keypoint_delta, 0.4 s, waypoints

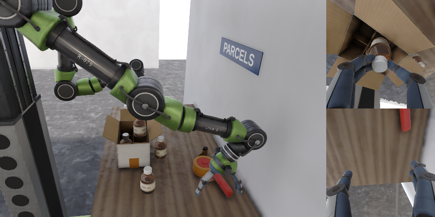R 209 583 569, 0 100 0, 99 0 13, 126, tips 0 -75 146, 12 74 147, -12 74 147. L -105 510 982, -10 98 -16, 60 -7 -80, 25, tips 0 21 144, 12 -20 146, -12 -21 147. Base. Camera 744, 1 43 90, 100 -3 0

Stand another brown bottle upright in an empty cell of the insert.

R500500500500500500500500500 L499573501493501512510499489t500481493i500516495m500517494 B500500500
